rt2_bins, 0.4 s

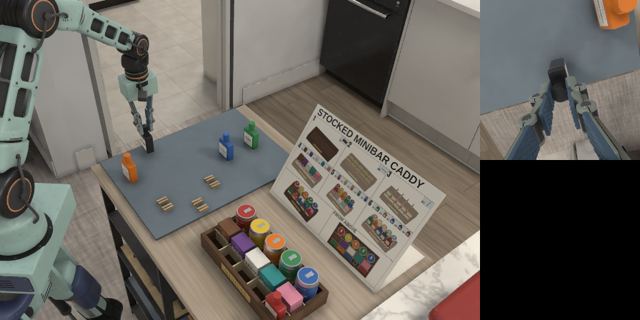R 224 473 998, 0 1 -100, -82 -58 -1, 19. Base. Camera 541 -671 1909, -1 74 -67, 100 4 2

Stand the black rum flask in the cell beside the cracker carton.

0 165 75 154 128 128 128 238 128 128 128
